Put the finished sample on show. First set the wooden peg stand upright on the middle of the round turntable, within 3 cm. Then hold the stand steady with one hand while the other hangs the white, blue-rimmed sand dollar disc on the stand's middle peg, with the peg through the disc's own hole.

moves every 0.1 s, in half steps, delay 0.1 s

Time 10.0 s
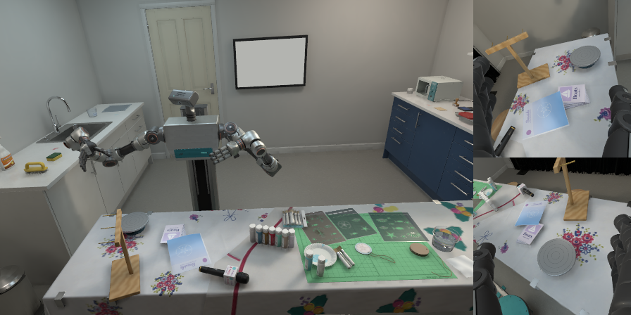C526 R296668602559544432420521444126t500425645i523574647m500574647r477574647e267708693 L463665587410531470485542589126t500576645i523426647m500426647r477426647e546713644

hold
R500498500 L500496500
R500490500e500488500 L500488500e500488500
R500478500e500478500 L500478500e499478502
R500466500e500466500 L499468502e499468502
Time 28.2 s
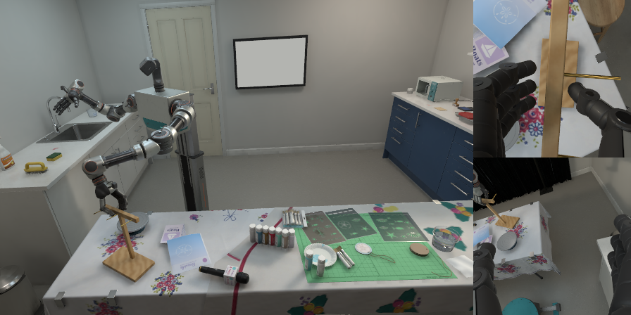C526 R214618705503544410403521507126t500425645i523574647m500574647r477574647e249658794 L352695520538590478450500413035t500527645i523474647m500474647r477474647e403632570

hold
L498500499
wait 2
Lt500499500i500502500m500501500r500502500
Lt500493500i500508500m500507500r500507500
Lt500488500i500513500m500512500r500513500
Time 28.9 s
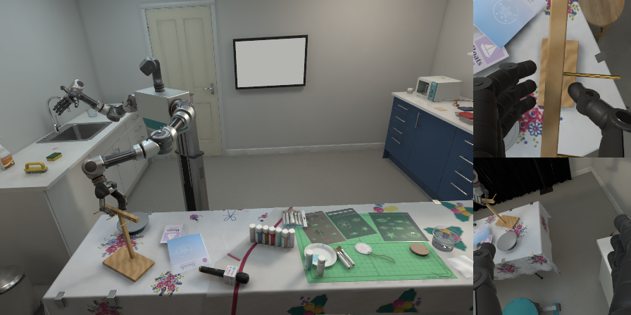C526 R214618705503544410403521507126t500425645i523574647m500574647r477574647e249658794 L352695520538590478450500413035t500527645i523475647m500475647r477475647e403632570

Lt500488500i500513500m500512500r500513500
Lt500490500i500506500m500505500r500506500
Lt500499500i500505500m500506500r500505500
Lt500493497i500505498m500503499r500505498
Lt500485493i500510496m500508497r500509496
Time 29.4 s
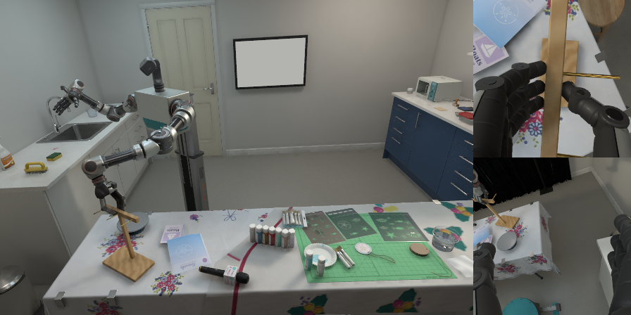C526 R214618705503544410403521507126t500425645i523574647m500574647r477574647e249658794 L352695520538590478450500413015t500518646i523486648m500486647r477486648e403632570

Lt500478489i500512494m500510495r500512494
Lt500480490i500511495r500511495
L500500500t500478490i500513495m500511496r500512496
Lt500477489i500514495m500512496r500513495
Lt500476488m500513495r500514494
Li500514494
L500492500m500512495
L500482500r500514495
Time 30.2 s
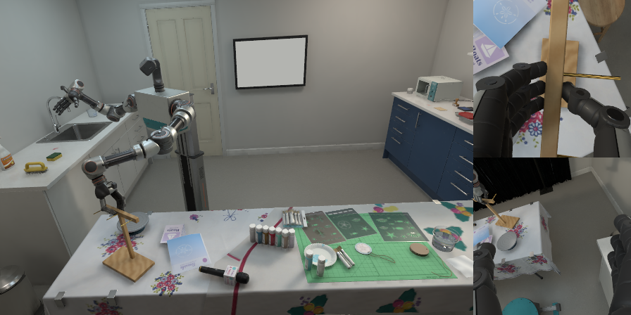C526 R214618704503544410403521507126t500425645i523574647m500574647r477574647e249658794 L352695520538590478450500413012t500517645i523487647m500487646r477487647e403632570

L500464500
L499448502
L499434504
L499432504498498499500
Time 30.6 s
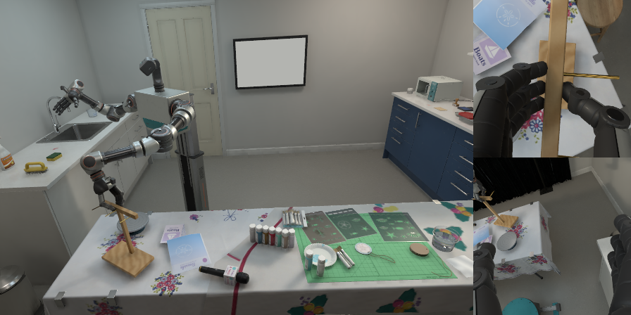C526 R214618704503544410403521507126t500425645i523574647m500574647r477574647e249658794 L352687520537590478450500413012t500517645i523487647m500487646r477486647e404629570

L497438501499494497500
L495450503501490498500
L494464506500488500500
L490480511498486499500
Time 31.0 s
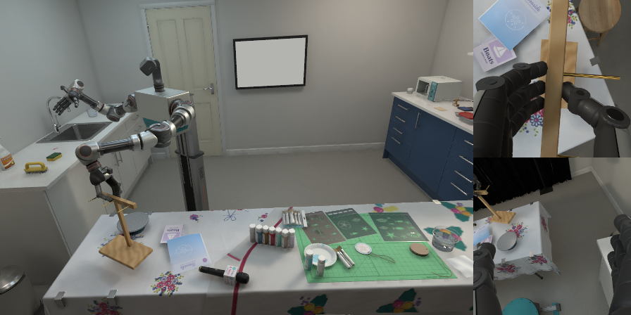C526 R214618704503544410403521507126t500425645i523574647m500574647r477574647e249658794 L351676520539590481455500411012t500517645i523487647m500487646r477487647e403623570

L489490515498482499500
L488494517500480500500
L487496521500476500500e478492503
L486498525498474499500e477488505
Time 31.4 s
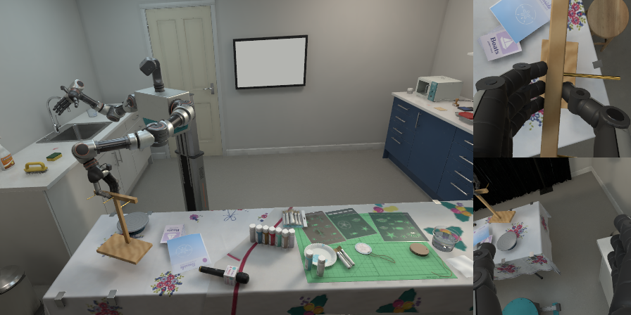C526 R214618704503544410403521507126t500425645i523574647m500574647r477574647e249658794 L349674523541590486467500406012t500517645i523487647m500487646r477487647e399622571

Re502500501 L484496529498472499500e479486506
L483498534500472500500e477488507
L482496536500470500500e479488508
L479496538498468499500e479490508
